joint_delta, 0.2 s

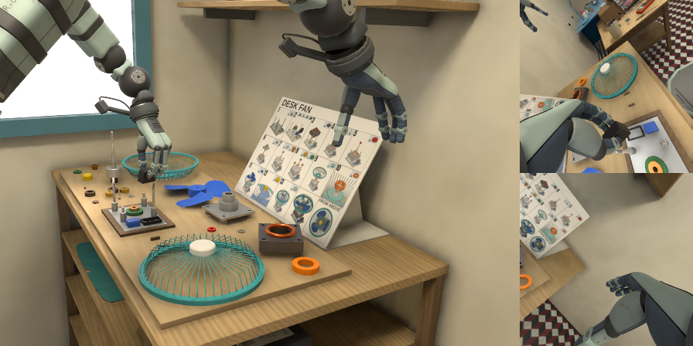R joints 144 -10 -35 79 -40 -24 18, 620 -262 312, 0 0 -100, 100 0 0, 81, tips 13 -10 103, 18 89 104, 3 90 105, -11 90 102. L joints 143 12 -15 107 -32 -31 -66, 459 235 139, -14 14 -98, -39 90 18, 14, tips 13 -25 104, 20 -51 105, 5 -51 105, -9 -36 47. Torso joints 703. Base. Camera 122 -782 469, 50 81 -30, 86 -52 4

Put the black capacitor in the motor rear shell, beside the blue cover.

L439489519459479477443487t501488497i499506498m499505498r500500500 B500500500
